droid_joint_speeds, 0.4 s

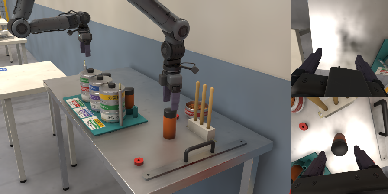R joints 44 77 -79 86 -55 -7 -72, 350 -542 151, 0 0 -100, -20 -98 0, 76. L joints -29 -5 10 128 4 -99 -15, 257 296 179, 0 0 -100, 0 -100 0, 94. Torso joints 682. Base. Camera -196 -1390 583, 42 82 -38, 89 -46 0

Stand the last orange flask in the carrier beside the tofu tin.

[0.03, -0.14, -0.20, -0.19, 0.18, 0.02, -0.04, 0.20, 0.00, 0.00, 0.00, -0.01, 0.00, 0.01, 0.00, 0.00, 0.002, 0.000, 0.000, 0.000]
